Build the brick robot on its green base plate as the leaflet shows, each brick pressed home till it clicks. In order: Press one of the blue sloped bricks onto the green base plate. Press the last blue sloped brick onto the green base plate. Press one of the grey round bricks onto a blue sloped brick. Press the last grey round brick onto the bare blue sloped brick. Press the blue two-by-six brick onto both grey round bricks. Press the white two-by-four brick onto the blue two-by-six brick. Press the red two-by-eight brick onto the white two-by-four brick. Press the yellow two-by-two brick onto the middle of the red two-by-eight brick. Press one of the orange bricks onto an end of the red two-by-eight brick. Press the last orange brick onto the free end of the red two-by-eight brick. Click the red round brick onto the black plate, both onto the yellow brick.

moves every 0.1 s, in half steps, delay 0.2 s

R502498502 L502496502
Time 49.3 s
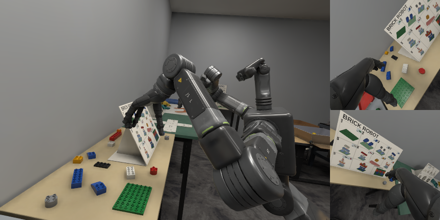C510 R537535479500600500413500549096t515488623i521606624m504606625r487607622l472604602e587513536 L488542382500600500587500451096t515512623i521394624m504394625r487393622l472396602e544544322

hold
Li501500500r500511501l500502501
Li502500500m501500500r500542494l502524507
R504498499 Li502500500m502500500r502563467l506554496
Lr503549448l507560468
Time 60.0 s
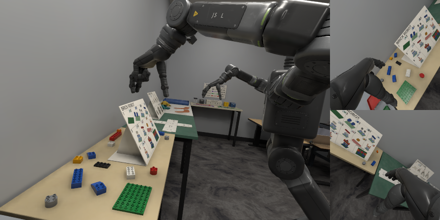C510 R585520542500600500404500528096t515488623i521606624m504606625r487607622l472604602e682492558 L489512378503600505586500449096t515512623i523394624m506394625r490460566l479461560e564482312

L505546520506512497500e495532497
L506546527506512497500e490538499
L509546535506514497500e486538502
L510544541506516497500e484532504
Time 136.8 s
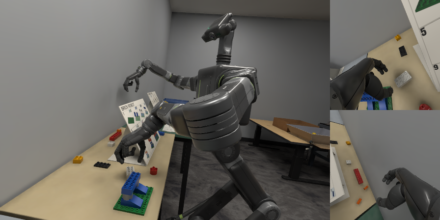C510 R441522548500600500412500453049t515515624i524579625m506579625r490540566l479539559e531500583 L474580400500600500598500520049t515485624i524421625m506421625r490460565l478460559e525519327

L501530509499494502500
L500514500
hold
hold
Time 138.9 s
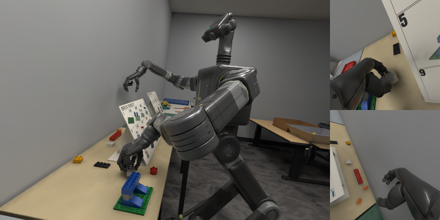C510 R441522548500600500412500453049t515515624i524579625m506579625r490540566l479539559e531500583 L473589405500600500596500527026t515474624i524434625m507433625r490460564l479461557e518527336

L523438392501534498500i497520493r500500497l500500498e630418407
L525462380500536500500e650424421
L524492394500534500500r500499497l500499498
L518514417500530500500
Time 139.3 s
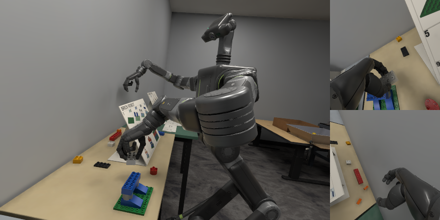C510 R441522548500600500412500453049t515515624i524579625m506579625r490540566l479539559e531500583 L476572391500600500600500510025t515474624i523433625m507433625r490460560l479461554e534513321

L509526450500522500500
L502524475500512500500r499499499l500499499
L501514492
hold
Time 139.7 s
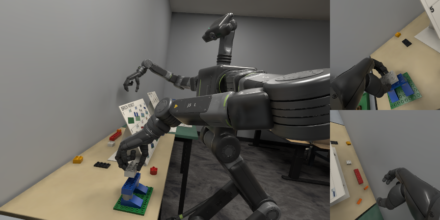C510 R442522548500600500412500453049t515515624i524579625m506579625r490540566l479539559e531500583 L480573374500600500599500489025t515474624i524434625m507433625r491459558l479460552e556505313

Lr500499499l500499499
hold
hold
L501506503
L503510503500502500500
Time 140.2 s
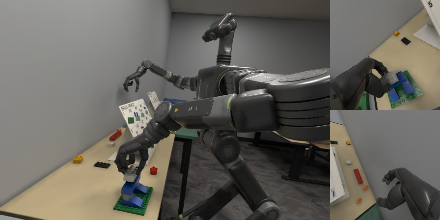C510 R442522548500600500412500453049t515515624i524579625m506579625r490540566l479539559e531500583 L480575373500600500599500487025t515474624i524434625m507433625r490458556l478458551e557505313

L501512503
L500510500
L501510498
L501512498
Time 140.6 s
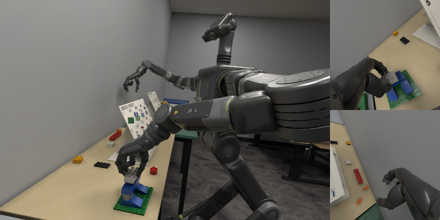C510 R442522548500600500412500453049t515515624i524579625m506579625r490540566l479539559e531500583 L481577373500600500599500486025t515474624i524434625m507433625r490458556l478458551e556506313

L500512500
L501518498
L501524498
L501530498
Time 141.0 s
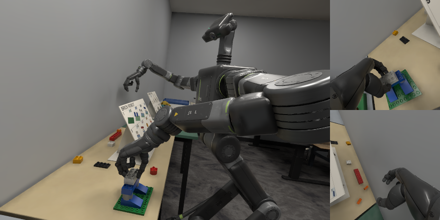C510 R442522548500600500412500453049t515515624i524579625m506579625r490540566l479539559e531500583 L481578373499600500599501486025t515474624i524434625m507434624r490458556l478458551e556507314

L501532498
L501532498
hold
L503530497
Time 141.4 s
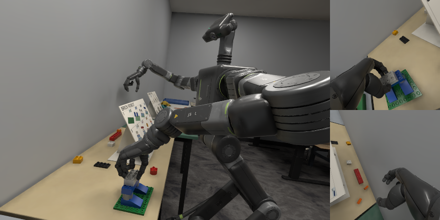C510 R442522548500600500412500453049t515515624i524579625m506579625r490540566l479539559e531500583 L480580373498600500599501486025t514475624i523435624m506435623r490458556l478458551e555507314

hold
hold
hold
L503524497t502479495i499509498m500508498
L503520497t500499500i500501500m500501500
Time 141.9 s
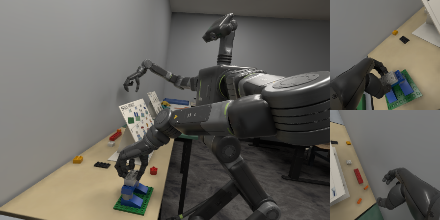C510 R442522548500600500412500453049t515515624i524579625m506579625r490540566l479539559e531500583 L480580373498600500599501486025t514476624i523436624m506435623r490458556l478458551e555507314

L503512497t500501500i500499500m500499500
L503500497t500501500i500499500m500499500
L503490499t500501500i500498500m500498500
L501488498t500502500i500498500m500498500
L499484502t501506500i500493500m500493501r500501504l500501503
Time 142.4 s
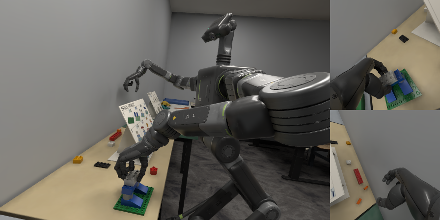C510 R441522548500600500412500453049t515515624i524579625m506579625r490540566l479539559e531500583 L481581373500600500599500486030t514478624i524434625m507433623r490458556l478458551e555508314

L499474508501500498500t501504500
L494452530500500494500t501501500m500496501r500503504l501502506
L485428554498500489500t500499500r500501505l500501503
L481410580497498484500i500499501m500499501l500500503e403488523
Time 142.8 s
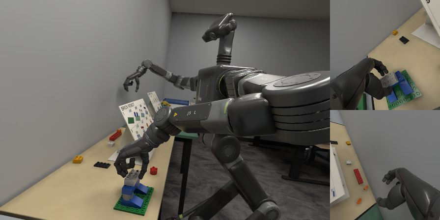C510 R442522548500600500412500453049t515515624i524579625m506579625r490540566l479539559e531500583 L481578374500600500599500486040t515483624i524427625m507427624r490459559l478459553e555507314

L479400597498498480500r500499503l500500502e379478536
L479396603496498480500r500500502e365466555
L478394605497498478500r500500502
L476396606497498478500l501500501
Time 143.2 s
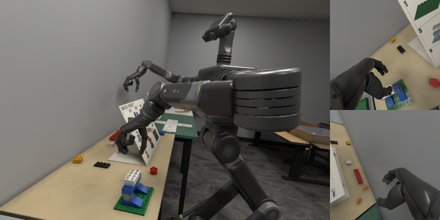C510 R442522548500600500412500453049t515515624i524579625m506579625r490540566l479539559e531500583 L478561388510599499599490487042t515482624i524425626m507425625r490460564l478460558e538504318

L474400605497498478500
L468408610497498478500l500501501
L462414614499498478500e403444621
Re502498501 L457426618500498477500e417446628
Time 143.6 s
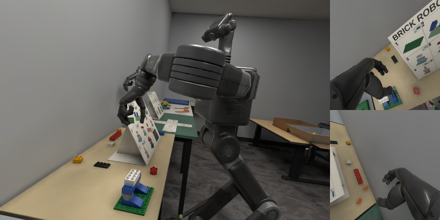C510 R441522548500600500412500453049t515515624i524579625m506579625r490540566l479539559e531500583 L473540410525597497596475489041t515482624i524425626m507425625r490460566l479460559e512495334

L451436623500498477500
L445450627498500476500
L443472626498500474500
L448490620498500476500
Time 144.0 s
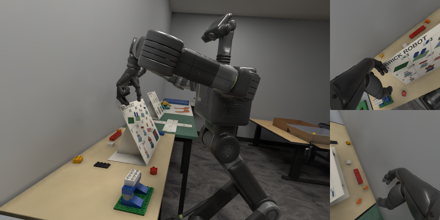C510 R441522548500600500412500453049t515515624i524579625m506579625r490540566l479539559e531500583 L463523437543590496590457491041t515482624i524425626m507425625r490460566l478461560e491483368

L456508609498500476500e486490656
L466522596498502480500e498494645
Re500502500 L476528583500502483500e511504633
L490536560498502487500
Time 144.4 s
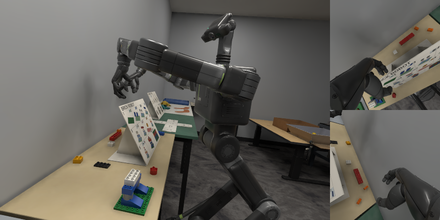C510 R441522548500600500412500453049t515515624i524579625m506579625r490540566l479539559e531500583 L455522459558581494581442492041t515482624i524425626m507425625r490460566l478461560e487482392

L501540539499502491500
L511538518
L518542502500500500500
L521536495
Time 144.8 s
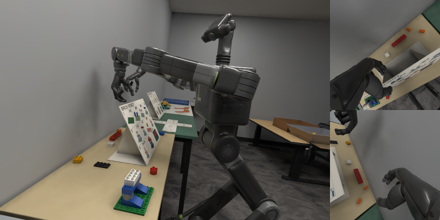C510 R441522548500600500412500453049t515515624i524579625m506579625r490540566l479539559e531500583 L452529474567574492574433491041t515482624i524425626m507425625r490460566l478461560e489486414

L517528495
L511516500
hold
hold
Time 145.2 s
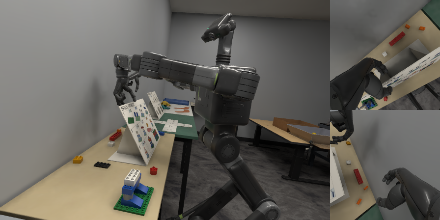C510 R441522548500600500412500452049t515515624i524579625m506579625r490540566l479539559e531500583 L455536473566574492574433491041t515482624i524425626m507425625r490460566l478461560e488489410

hold
hold
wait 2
L503496497
L506496496
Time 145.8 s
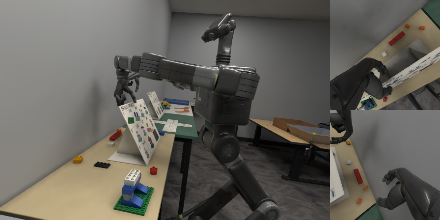C510 R441522548500600500412500453049t515515624i524579625m506579625r490540566l479539559e531500583 L455537474566574492574433491041t515482624i524425626m507425625r490460566l478461560e487489410

hold
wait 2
Lt500497500i500505500m500503500
Lt500495500i500506500m500505500
Li500506500m500505500
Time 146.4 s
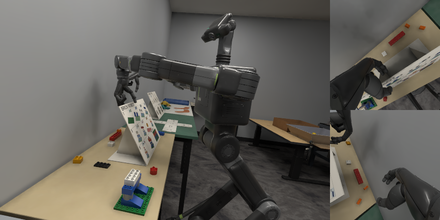C510 R441522548500600500412500453049t515515624i524579625m506579625r490540566l479539559e531500583 L456536473566574492574433491041t515482624i524426626m507425625r490460566l478461560e487489409

Lt500496500i500506500m500505500
Lt500496500i500506500m500505500
Li500507499m500505500
Lt500496500i500507499m500505500
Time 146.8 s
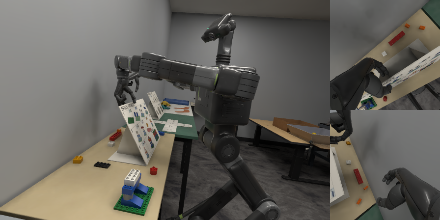C510 R441522548500600500412500453049t515515624i524579625m506579625r490540566l479539559e531500583 L456536473566574492574433491030t515477624i524433626m507431625r490460566l478461560e487489409

Lt500496500i500506500m500505500
Lt500496500i500504500m500505500
Lt500496500i500505500m500505500
Lt500496500i500505500m500505500
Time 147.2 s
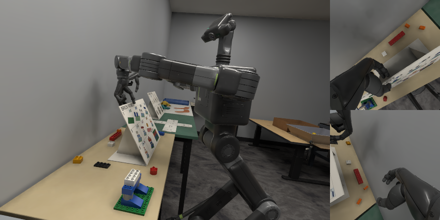C510 R441522548500600500412500453049t515515624i524579625m506579625r490540566l479539559e531500583 L456536473566574492574433491018t515472624i524441625m507438625r490460566l478461560e487489409

Lt500495500i500505500m500505500
Lt500495500i500504500m500506500
Lt500495500m500506500
Lt500497499i499502499m499501499
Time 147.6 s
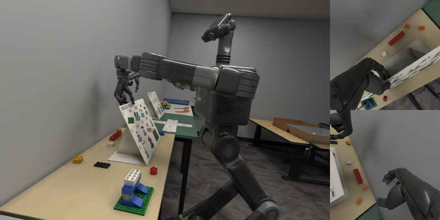C510 R441522548500600500412500453049t515515624i524579625m506579625r490540566l479539559e531500583 L456536473566574492574433491007t515467624i524447626m507444626r490460566l478461560e487489409

Lt501491497i499504498m499502498r500499498l501499498
Lt502484494i498507497m499504496r500500497
Lt502482493i498508496m500506496r500500497l501499497
Lt502481493i497509496m500506497r500500497
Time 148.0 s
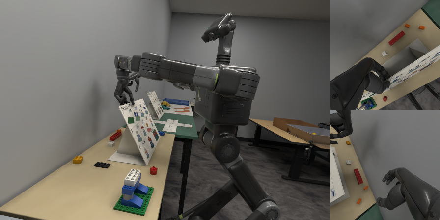C510 R441522548500600500412500453049t515515624i524579625m506579625r490540566l479539559e531500583 L456536473566574492574433491000t515464624i524450625m506449624r490460564l479460558e487489409

Lr500500497l500500498
L503498497r500500497l500500498
L512494496501500504500r500500497l500500498
L525486496501500509500l500499498
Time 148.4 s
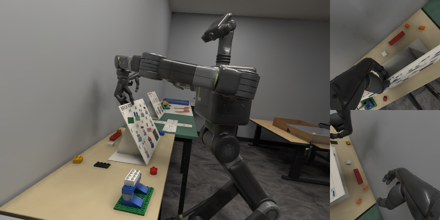C510 R441522548500600500412500453049t515515624i524579625m506579625r490540566l479539559e531500583 L456536473566574492574433491000t515463624i522450625m506450623r490460561l479460555e487489409

L545476492502500518500t502483493r500499497l500499498
L563470490504500525500
L574470490503500527500m499506497l500499498e503462444
L576474488503500527500t501483494r499499499
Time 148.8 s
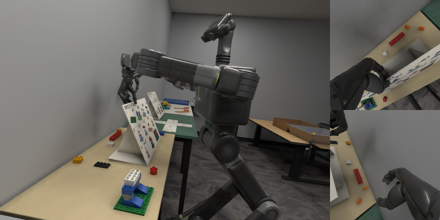C510 R441522548500600500412500452049t515515624i524579625m506579625r490540566l479539559e531500583 L461534473559580493580440490000t515463624i522450625m506450624r490459558l478459553e487487403

L575478490503500527500
L575482490503500527500
L576488488503500527500r500498499
L579494487503500527500
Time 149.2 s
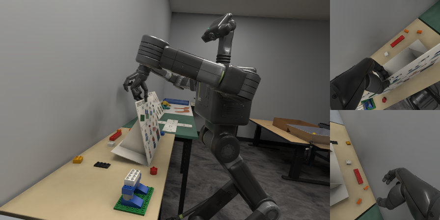C510 R441522548500600500412500453049t515515624i524579625m506579625r490540566l479539559e531500583 L477529471540592496591460489000t515463624i522450625m506450624r490458557l478458551e488478391

L579498487502500526500
L576502488502502524500
L559504489502502520500e509474511
L539506490500500513500e506480513
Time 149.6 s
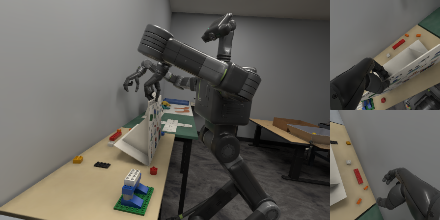C510 R442522548500600500412500453049t515515624i524579625m506579625r490540566l479539559e531500583 L490527470523597498597477489000t515463624i522450625m506450623r490457556l478458551e490473388

L519508494e502490511
hold
hold
R499500496500502500500
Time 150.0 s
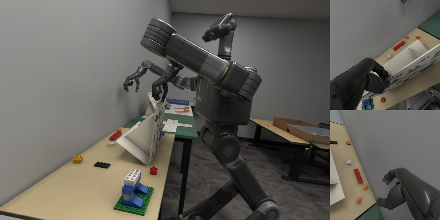C510 R442522548500600500412500453049t515515624i524579625m506579625r490540566l479539559e531500583 L496527469515599499598485488000t515463624i522450625m506450623r490457556l478458551e491468390

R496516488500506500500t500503500i500499500
R493538477500510500500t500508499i500496500m500497500r500500498l500500499
R485574457500518500500t500502500i500499500m500499500r500499500l500499500
R477602439502528501500t500498500
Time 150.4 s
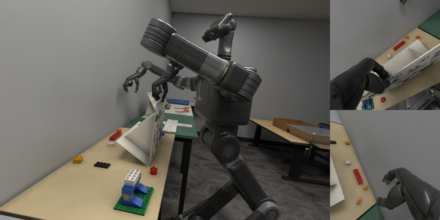C510 R441526546500600500410500456045t515518624i523578625m506578625r490540566l479539559e531501583 L496527469515599499598485488000t515463624i522450625m506450623r490457556l478458551e491468390

R475622426502532501500i500501500r500500501l500500501
R474628421500534500500
R474630421500534500500
R474630423502534501500
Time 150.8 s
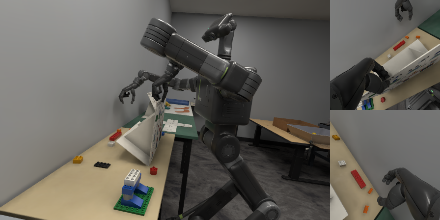C510 R437546535500600500404500473046t515517624i524578625m506578625r490540566l479539560e528504582 L496527469515599499598485488000t515463624i522450625m506450623r490457556l478458551e491468390

R473628425502534501500
R472622429501532503500e438564447
R477604439501528503500
R480582453501522503500
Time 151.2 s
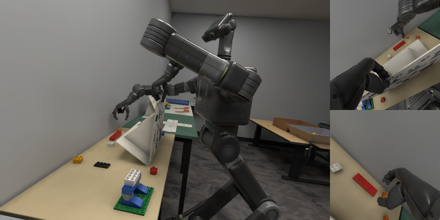C510 R432572520501600500400501496047t515516624i524578625m506578625r490540566l479539560e516516575 L496527469515599499598485488000t515463624i522450625m506450623r490457556l478458551e491468390

R488556468500516500500
R494532481500510500500
R497512490
R499502496
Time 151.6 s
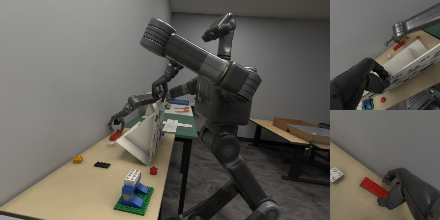C510 R428588511501600500400501510047t515516624i524578625m506578625r490540566l479539560e508526565 L496527469515599499598484488000t515463624i522450625m506450623r490457556l478458551e491468390

hold
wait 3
R498498499 Lt500483494i499508497
hold
hold
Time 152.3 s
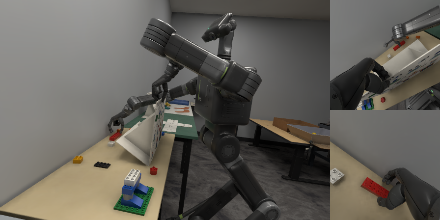C510 R428589511500600500401500511047t515516624i524578625m506578625r490540566l479539560e507527564 L496527469515599499598485488000t515463624i522450625m506450623r490457556l478458551e491468390

hold
R501510498t500505500i500495500m500496500
R501522498
R501530498t500505500i500495500m500496500
R501526498t500504500i500495500m500496501
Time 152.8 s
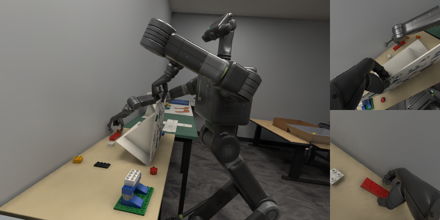C510 R427590511500600500401500511045t515517624i524576625m506577625r490540566l479539560e507528564 L496527469515599499598484488000t515464624i523451625m506451623r490457556l478458551e491468390

R501516498t500504500i500495500m500496501
Rt500504500i500495500m500495500
Rt500504500i500495500m500494500
Rt500499500i500499500m500494500
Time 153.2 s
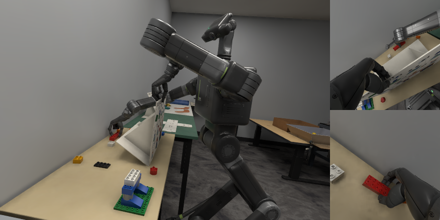C510 R427595511500600500401500511032t515523624i524569626m506570626r490540566l479539560e507530563 L496527469515599499598484488000t515464624i523451625m506451623r490457556l478458551e491468390

R501490498t500507499i500496499m500497499l500500499
R504478501t502523494i499489497m500492496r500500498l500500498
R510448508502496501500t504537486i498483494m500486493r500500497l501500497
R518418515500492500500t504539483i497481493m499483492r500500497e514454532
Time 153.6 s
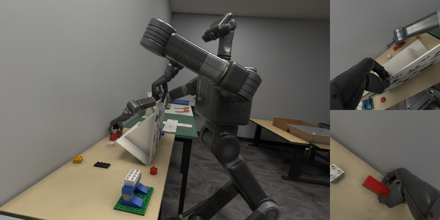C510 R427595511500600500401500511029t515523625i524567626m506567626r490540566l479539560e507530563 L496527469515599499598484488000t515464624i523451625m506451623r490457556l478458551e491468390

R528386524500488500500i497479493m499481492r500500497l501501497
R536368531500484500500r500500497
R541358535500482500500r500500497l500500498
R541354535501482498500r500500497l500500498
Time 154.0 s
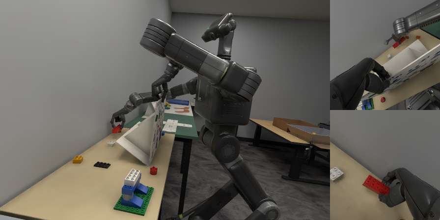C510 R430580514500600500400500506025t515527624i524567625m506567625r490540563l479539556e510522569 L496527469516599499598484488000t515464624i523451625m506451623r490457556l478458551e491468390

R541354535501482498500
R541356535499482497500r500501497l500501498
R541356535499482497500
R539358535500484500500
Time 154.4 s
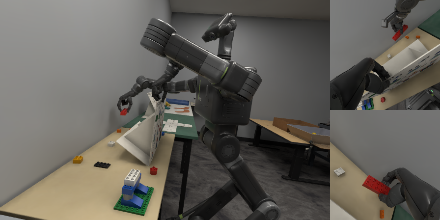C510 R438551521499600500400500494025t515527624i524566626m507567625r490540559l479540554e519510578 L496527469515599499598484488000t515464624i523451625m506451623r490457556l478458551e491468390

R534372529500484500500t505538483r499501499l500501499
R529392525501486498500
R521420518501490498500e509478505
R513448511501494498500r500502499
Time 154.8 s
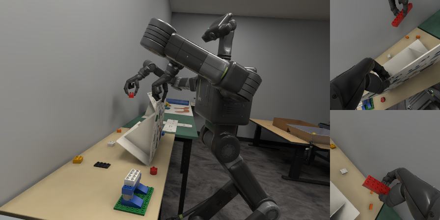C510 R447521529499600500402499481025t515527624i524566626m507567625r490541557l478541552e527501582 L496527469515599499598485488000t515464624i523451625m506451623r490457556l478458551e491468390

R506474506
R502490501498498499500
hold
R499498497500500500500
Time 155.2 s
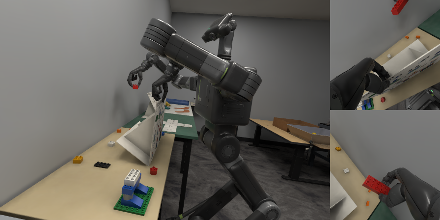C510 R450512532500600500403500478025t515527624i524566626m507567625r490543556l478542551e527498582 L496527469515599499598485488000t515464624i523451625m506451623r490457556l478458551e491468390

Lt501482493i498507497m500504498
hold
hold
hold
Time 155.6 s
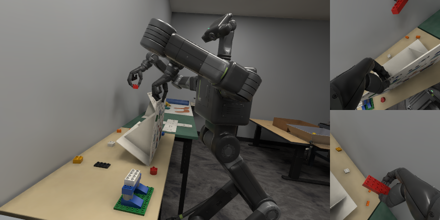C510 R449512532500600500403500477025t515527624i524566626m507567625r490543556l478542551e527498582 L496527469515599499598485488000t515464624i523451625m506451623r490457556l478458551e491468390

Rt506538484i497478492m499480491l500500499
R501500496
hold
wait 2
L490508499499500496500
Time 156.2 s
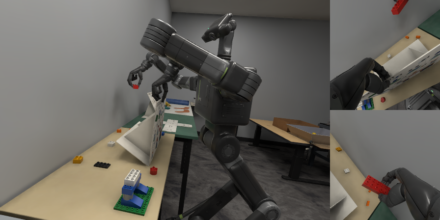C510 R450512532500600500403500477025t516526624i526566626m508567625r490543556l478542551e527498582 L496527469515599499598485488000t515464624i523451625m506451623r490457556l478458551e491468390

L477508500499500491500
L457510502497502484500
R499498497 L441510505495502477500
L430512505495500473500
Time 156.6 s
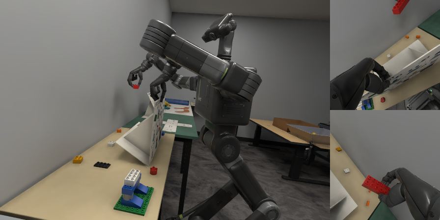C510 R450512532500600500403500477025t516526624i526566626m508567625r490543556l478542551e527498582 L494527469519598499598481489000t515464624i523451625m506451623r490457556l478458551e491469389

Rt506538483i495479492 L430514507495500471500
L430516507497502472500
L432518506497502473500
L434520507497500473500
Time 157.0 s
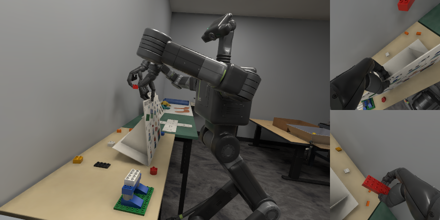C510 R449513532500600500403500477025t516526624i525566626m508567625r490543556l478542551e527498582 L480528470537593496592463489000t515463624i523450625m506450623r490457556l478458551e489476389

L436520507497500473500
L440520507498500476500
L445520506496500480500
L450518504498500480500
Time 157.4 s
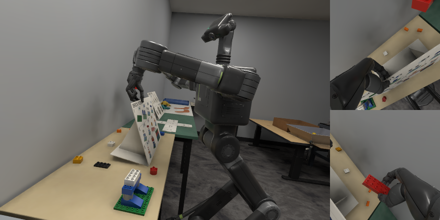C510 R449513532500600500403500477025t517526624i524566626m508566625r490543556l478542551e527498582 L467532472553584494584446490000t515463624i523450625m506450624r490457556l478458551e487483395

L457518502498500482500
L470514502498500487500
L480508502499500491500
L492502499
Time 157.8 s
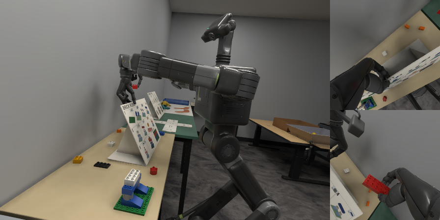C510 R449513532500600500403500477025t517526624i524566626m508566625r490543556l478542551e527498582 L458536473564576492576435491000t515463624i523450625m506450624r490457556l478458551e487488405

hold
hold
Lt501491498i499504499m499503499
Lt499500500i500500501m500501500
L503496497t500501500i500499500m500499500
